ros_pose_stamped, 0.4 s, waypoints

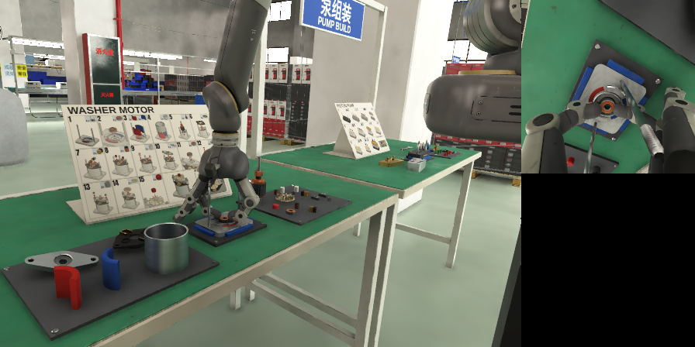R 559 -3 20, -1 0 -100, 99 12 -1, 17, tips 0 -22 158, 30 104 173, 0 18 160, -30 107 171. Base. Camera 184 688 328, 37 -90 -24, -92 -39 5
pose: {position: {x: 0.5586, y: -0.0033, z: 0.0198}, orientation: {x: -0.664, y: -0.748, z: 0.003, w: 0.003}}
gripper: {position: 0.0172}
thumb: {thumb_x: 0.0000, thumb_y: -0.0223, thumb_z: 0.1580}
index: {index_x: 0.0303, index_y: 0.1044, index_z: 0.1726}
middle: {middle_x: 0.0000, middle_y: 0.0182, middle_z: 0.1604}
ring: {ring_x: -0.0303, ring_y: 0.1066, ring_z: 0.1712}
base: {forward: 0.0000, left: 0.0000, turn_left: 0.000}

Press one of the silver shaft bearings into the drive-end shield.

pose: {position: {x: 0.5588, y: -0.0032, z: 0.0210}, orientation: {x: -0.664, y: -0.748, z: 0.003, w: 0.003}}
gripper: {position: 0.0218}
thumb: {thumb_x: 0.0000, thumb_y: -0.0253, thumb_z: 0.1582}
index: {index_x: 0.0303, index_y: 0.1057, index_z: 0.1722}
middle: {middle_x: 0.0000, middle_y: 0.0206, middle_z: 0.1606}
ring: {ring_x: -0.0303, ring_y: 0.1079, ring_z: 0.1708}
